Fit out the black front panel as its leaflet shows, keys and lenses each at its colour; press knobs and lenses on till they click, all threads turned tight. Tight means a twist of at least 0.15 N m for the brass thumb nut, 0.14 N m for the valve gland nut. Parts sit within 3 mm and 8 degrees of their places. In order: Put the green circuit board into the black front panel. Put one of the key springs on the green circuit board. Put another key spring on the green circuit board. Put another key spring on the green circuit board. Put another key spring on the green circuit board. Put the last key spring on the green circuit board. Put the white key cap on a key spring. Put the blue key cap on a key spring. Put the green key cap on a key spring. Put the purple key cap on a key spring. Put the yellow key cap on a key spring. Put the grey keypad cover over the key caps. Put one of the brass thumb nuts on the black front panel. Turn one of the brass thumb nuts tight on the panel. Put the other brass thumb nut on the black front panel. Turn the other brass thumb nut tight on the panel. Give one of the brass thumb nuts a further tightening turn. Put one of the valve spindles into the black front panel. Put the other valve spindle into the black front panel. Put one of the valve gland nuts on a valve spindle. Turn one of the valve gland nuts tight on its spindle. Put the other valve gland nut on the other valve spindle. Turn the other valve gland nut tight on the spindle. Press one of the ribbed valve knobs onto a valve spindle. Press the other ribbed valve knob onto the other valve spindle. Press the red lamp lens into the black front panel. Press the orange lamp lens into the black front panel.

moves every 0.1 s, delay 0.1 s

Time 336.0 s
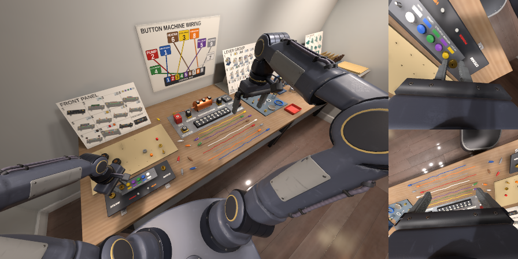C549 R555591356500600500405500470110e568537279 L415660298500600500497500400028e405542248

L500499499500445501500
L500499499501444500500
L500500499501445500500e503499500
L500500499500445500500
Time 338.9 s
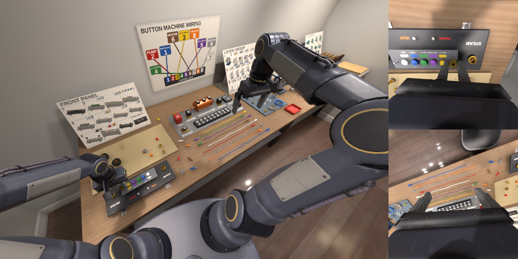C549 R555591356500600500405500470110e568537278 L415659298500600500403500474021e400545246

L501499499500556500500
L501499499500555500500
L501499499500556500500
L501499499500555500500e490507497
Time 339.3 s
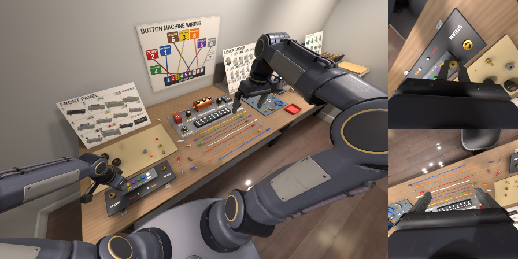C549 R555591356500600500405500470110e568537278 L415660298500600500416500554021e397547245

L501499499500554500500
L501499499500555500500
L501499499500555500500
L501499499500555500500
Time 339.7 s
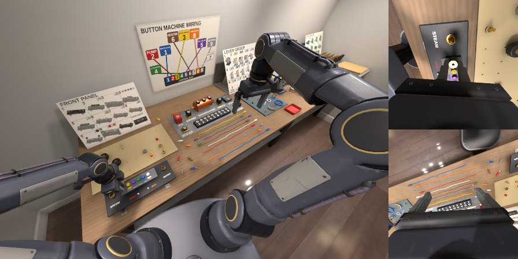C549 R555591356500600500405500470110e568537278 L415660298500600500482500598021e393549244

L501499499500556500500e488509497
L501499499500555500500
L501499499500554500500
L501499499500555500500
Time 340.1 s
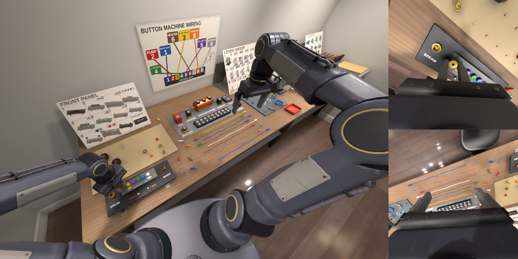C549 R555591356500600500405500470110e568537278 L415660298500600500561500579021e388553242

L501499499500555500500e486513496
L501499499500542500500
L501499499500522500500
hold
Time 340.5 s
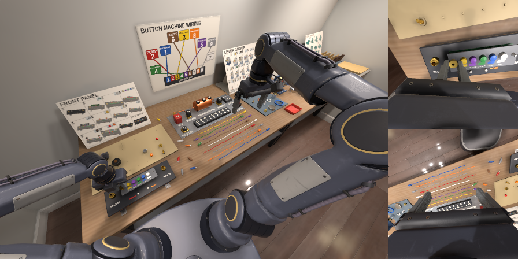C549 R555591356500600500405500470110e568537278 L415659299500600500597500523021e384557241

hold
L501499499500499500510
L501499499500499500507
hold
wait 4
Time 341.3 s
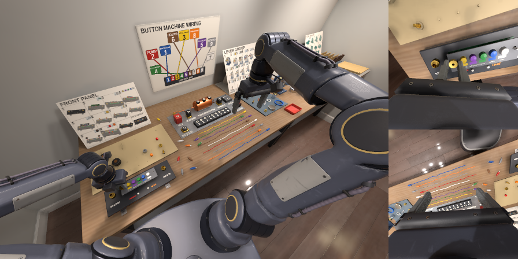C549 R555591356500600500405500470110e568537279 L415659299500600500598500521021e384557241

hold
L500499499500496500500
L500499499500477500500
L500500499500456500500
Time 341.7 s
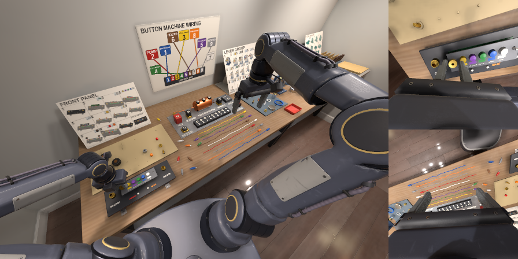C549 R555591356500600500405500470110e568537279 L415659298500600500596500528028e385556242

L500499499500447500500
L500499499500445500500
L500499500500444500500
L500500499500444500500e508493503
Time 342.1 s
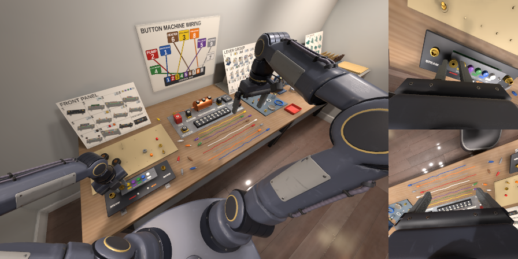C549 R555591356500600500405500470110e568537279 L415659298500600500549500587028e391551243

L500499499500445500500
L500499499500446500500
L501499500500444500500
L500500499500445500500
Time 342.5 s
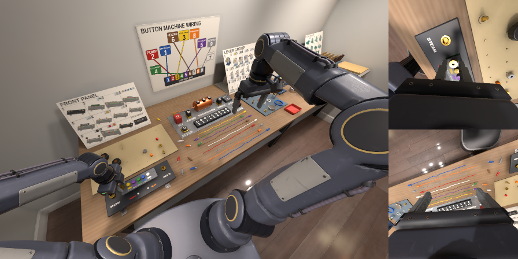C549 R555591356500600500405500470110e568537279 L415659299500600500469500595028e395548244

L500500499500444500500
L500499499500445500500e506496502
L501499499500445500500
L500500499500444500500
